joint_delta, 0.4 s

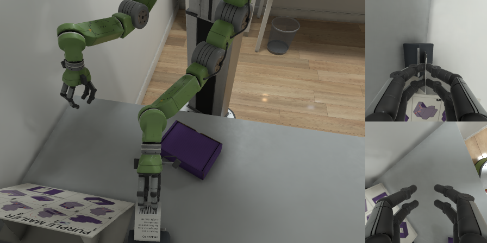R joints -6 -6 63 54 140 113 -28, 600 -159 947, 31 -2 -95, -95 6 -31, 34, tips 19 -26 146, 18 24 146, -18 24 146, -18 -24 146. L joints 0 7 39 47 -28 -54 -114, 735 319 935, 71 49 -50, 41 29 86, 0, tips 18 4 145, 18 -6 145, -18 -5 145, -18 5 145. Torso joints 756. Base. Camera 817 537 1643, -44 -37 -82, -60 80 -3

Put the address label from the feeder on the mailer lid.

R505532486473490507513494t500505500i500498500m500497500r500503500 L431316610648529394523500t500474482i500536474m500536473r500465475 B500500500
